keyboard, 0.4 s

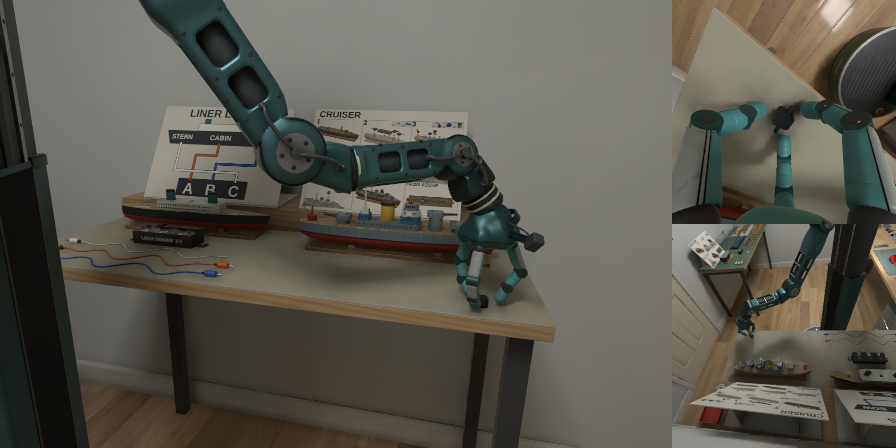R 256 301 682, 0 100 0, -100 0 8, 44, tips 0 -31 152, 26 15 152, -26 15 152. Base. Camera 322, 1 26 97, 100 -2 0

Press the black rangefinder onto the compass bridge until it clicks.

> f1 x11 thumb 0 7 0 index -7 -4 0 middle 5 -3 0
